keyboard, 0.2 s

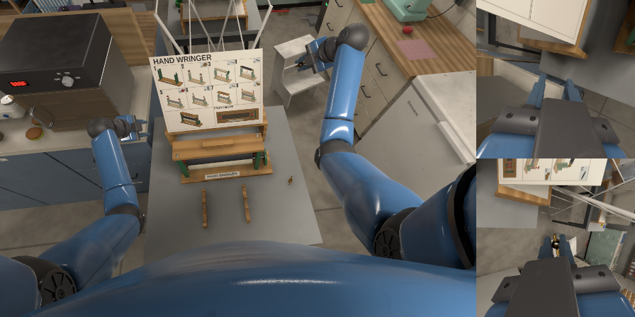R 228 526 668, -34 77 54, -40 -64 66, 17. L -391 727 530, 18 79 58, 15 57 -81, 39. Base. Head -7 62. Camera 930, 0 88 47, 100 0 0

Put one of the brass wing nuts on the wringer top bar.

R> x6 B -23 17 0.0
